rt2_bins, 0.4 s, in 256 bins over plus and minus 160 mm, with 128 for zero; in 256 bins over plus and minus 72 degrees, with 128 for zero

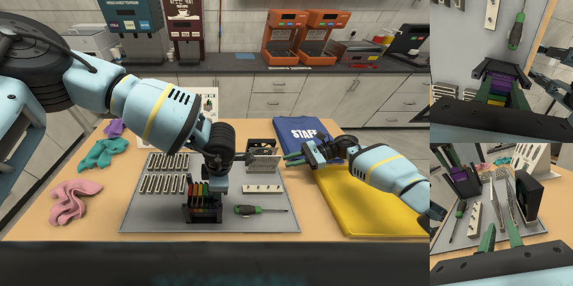R 496 -303 83, 1 89 -45, 100 -1 1, 25. L 340 -7 147, 0 1 -100, -100 0 0, 39. Base. Head 0 46. Camera 115 0 588, 69 0 -72, 0 -100 0

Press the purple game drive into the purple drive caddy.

0 128 128 128 128 128 128 196 127 128 119 128 128 128 185 128 128 128 128 128
